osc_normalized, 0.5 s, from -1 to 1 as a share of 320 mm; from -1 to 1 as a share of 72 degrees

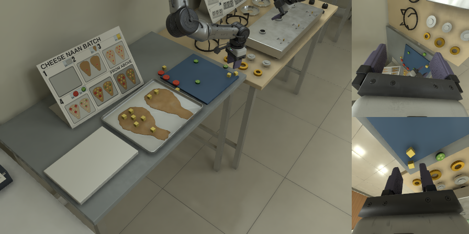R 249 18 93, 0 0 -100, -100 -6 0, 39. L 156 248 292, -64 -31 -71, 64 30 -71, 94. Base. Camera 1310 -779 1065, -63 29 -72, 41 91 1

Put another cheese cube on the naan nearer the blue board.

[0.006, 0.053, 0.001, -0.001, 0.000, 0.033, 0.18, 0.000, 0.000, 0.000, 0.000, 0.000, 0.000, -1.00, 0.000, 0.000, 0.000]
